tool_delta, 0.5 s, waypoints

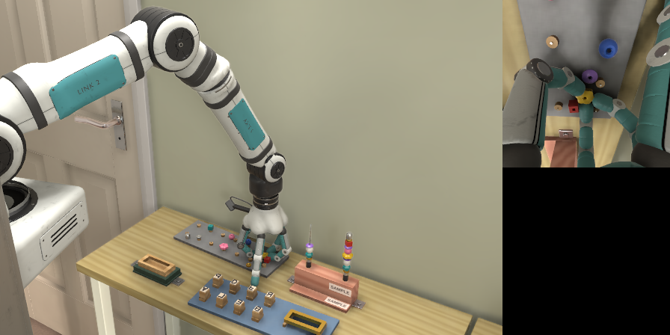R 33 824 1176, 0 100 0, 100 0 9, 16, tips 0 -16 132, 107 -35 134, 9 13 132, -10 13 132, -108 -35 134. Base. Camera 832, 0 44 90, 100 0 0

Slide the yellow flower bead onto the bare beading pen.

R499500478500500499485t500502499i498501502m499498499r502498499l510503507 B500500500
